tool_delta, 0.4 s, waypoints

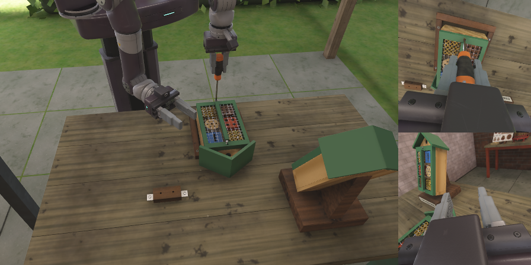R -36 544 586, 72 5 -69, -69 0 -72, 46. L 65 532 820, 0 100 1, 99 0 16, 27. Base. Camera 763, 0 71 70, 100 0 0

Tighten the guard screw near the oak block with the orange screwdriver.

R500500500 L500500502500500500490
